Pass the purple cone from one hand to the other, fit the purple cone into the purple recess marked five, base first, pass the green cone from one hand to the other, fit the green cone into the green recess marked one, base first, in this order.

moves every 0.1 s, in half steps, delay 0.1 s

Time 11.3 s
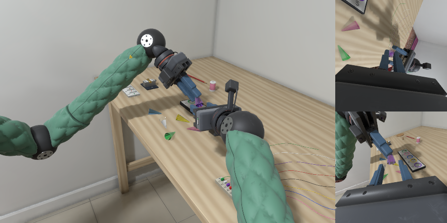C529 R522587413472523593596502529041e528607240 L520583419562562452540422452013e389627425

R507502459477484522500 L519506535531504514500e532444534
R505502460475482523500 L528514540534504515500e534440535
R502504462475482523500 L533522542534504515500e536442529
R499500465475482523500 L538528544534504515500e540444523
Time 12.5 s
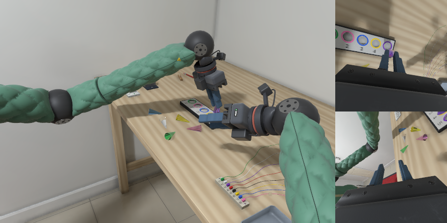C529 R523587393426538556564564542041e534596242 L541603443532595504549487414013e406599437

R498502481486490513500 L505526502520504508500
R498500487491494509500 L502516499512502506500e517498490
R498500492495496504500 L501508497
L500504496
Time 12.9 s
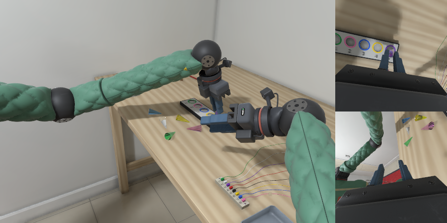C529 R523587390420536548556572540041e534595243 L542608444527595514548500412013e408598437

hold
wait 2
L499502498
L500506500
L500510500501500502500
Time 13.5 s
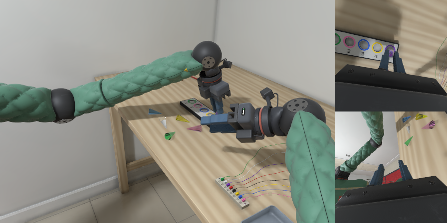C529 R523588389419536547556572540041e534595244 L542608444527595514548500412013e408598436

L503512501
L504510500502500499500
L505506502502500495500
L504504500506500490500
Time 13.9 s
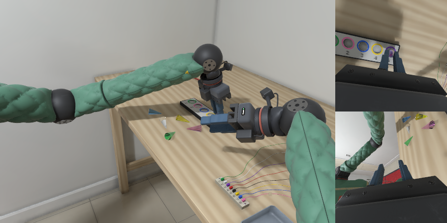C529 R523588389419536547556572540041e534595244 L543611445527595515548500412013e408599436

L502504499508500485500
L497504495511500481500
L496504495510500480500
L496506495509500482500
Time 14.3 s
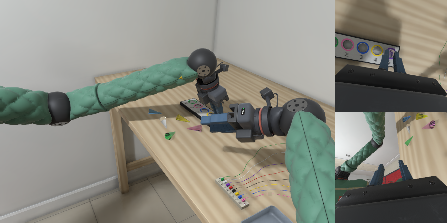C529 R523587389419536547556572540041e534595244 L543611445537590521548501412013e404601437

L496504497506500488500
hold
L498502496
hold
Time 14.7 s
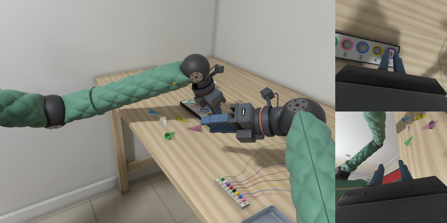C529 R523588389419536547556572540041e534595244 L543612445544587524548500412013e399605437

hold
L499502498500500500527
hold
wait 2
R500500496
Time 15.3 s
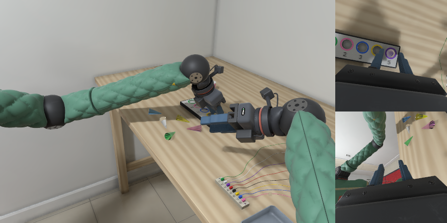C529 R523588390419536547556572540041e534595244 L543612445544587524548500412040e399605437

hold
L498488496500498500500
L495462494500494500500
L483436488500488500500
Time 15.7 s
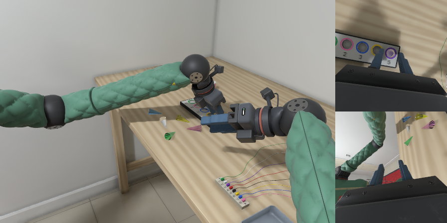C529 R523588389419536547556572540041e534595244 L543612445543587524548500412040e399605437

L464418475499482503500
L444420462499480503500e496456529
L429432452498478501500e474438548
L413456446498478501500e457438554
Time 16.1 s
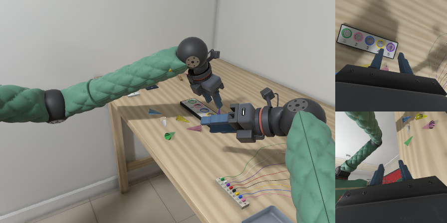C529 R523588389419536547556572540041e534595244 L536597440540587528558500418040e399599441

L406478443499480503500e452440552
R499502498 L403496440499480503500e449446546
L403512440497478504500e450452539
L405532441497478504500e453464531
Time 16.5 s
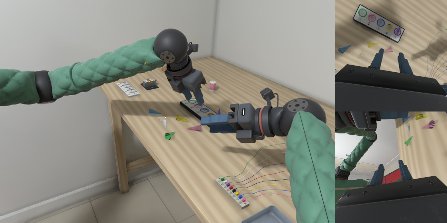C529 R523588389420536547556572540041e534595244 L520590430536587533568500427040e388587452

L408550446497476504500e455474526
L427562459496476502500e467502509
R501500497 L450566475497478504500e480502505
L474562488499484503500e492492506
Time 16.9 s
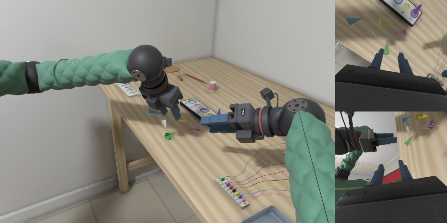C529 R523588389419536547556572540041e534595244 L500599419529588538580499441040e378582457

L490538498499490503500e498490505
L497522499498494501500
hold
L498504496
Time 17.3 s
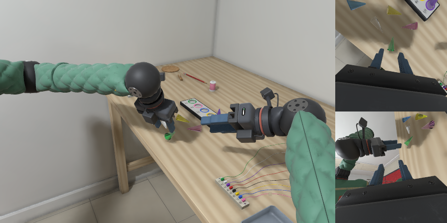C529 R523587389419536547556572540041e534594244 L496608418524589539585500448040e376581458

hold
hold
L504520503
L509538509500498500500
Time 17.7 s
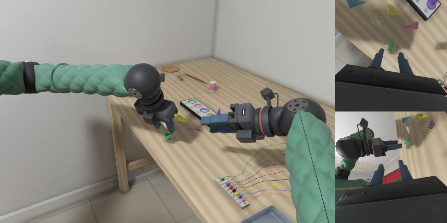C529 R523588389419536547556572540041e534595244 L496609418524589539585500448040e376582458

L508546512
L507536510502498499500
L505526506
L504516505
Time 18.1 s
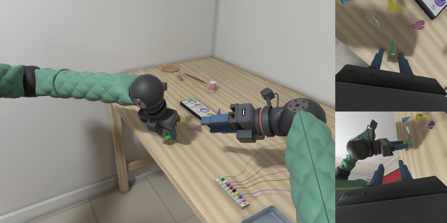C529 R523588389419536547556572540041e534595244 L498617420524589540586500449040e375585457

hold
hold
L499500498500500500460
hold
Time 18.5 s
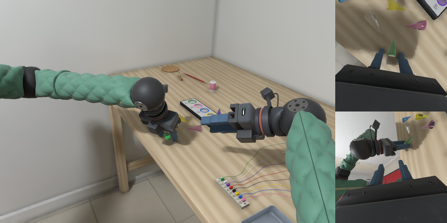C529 R523588389419536547556572540041e534595244 L499618421524589540586500449040e375585457

hold
hold
hold
hold
R500496513498498501496 L501480497502506495500
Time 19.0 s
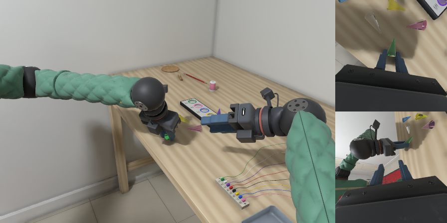C529 R523588389419536547556572540041e534595244 L499619421524589540586500449023e375586457

R499492531497496504500 L501460497506512488500
R500486551496494506500 L503444501509518482500
R506484559494494507500 L504444505509522478500
R507480565494494507500 L511442508510526475500
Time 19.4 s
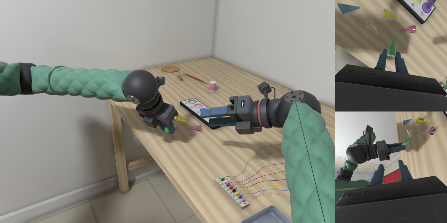C529 R523586397417534544552575540041e534593252 L499610422535584541581495441023e372583459

R508480563495494504500 L511450510510526475500
R508482563495494504500 L514454511511524477500
R508480563496494506500e486460597 L515458513511524477500e459482513
R507482565494494507500 L518462514510526475500e459484511
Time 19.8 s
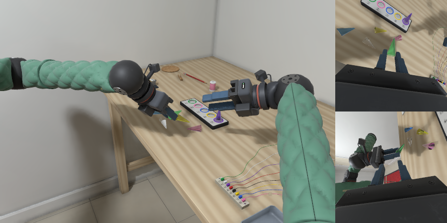C529 R525582411413532538547579540037e533588269 L502600424556574539567487427023e363579462

R508482563494494505500 L518464516510526475500e456488510
R506482564495494504500 L518466516510526475500
R504482564496494506500 L519466517510526475500
R497486563493492508500 L518468516510524475500
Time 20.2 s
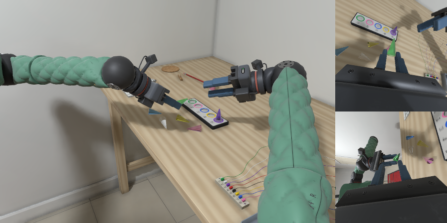C529 R527578425410529533541582539037e529580288 L506592428574560532550483415023e354576464

R492486562491492509500 L518466516510524475500
R483494543493492508500 L514470511508522480500
R476502525495492509500 L511472508507518483500
R478506506496494506500 L507482501506510488500
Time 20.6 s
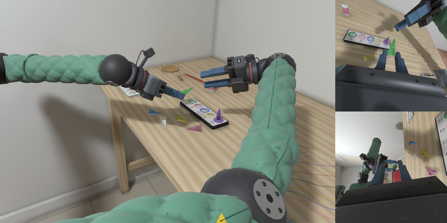C529 R525576437407525525533587536037e521572307 L509586432586546522533483407023e346575464

R483506497497496504500 L504490500503506492500
L502496499
hold
hold
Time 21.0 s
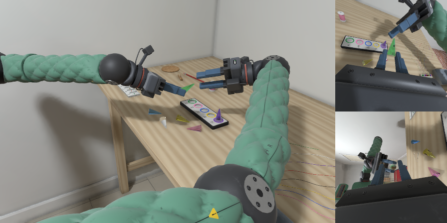C529 R522577437405523523530588536037e519573310 L510583432589541519528483406023e344575464

R498500496 L498502496
hold
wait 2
L500500496
hold
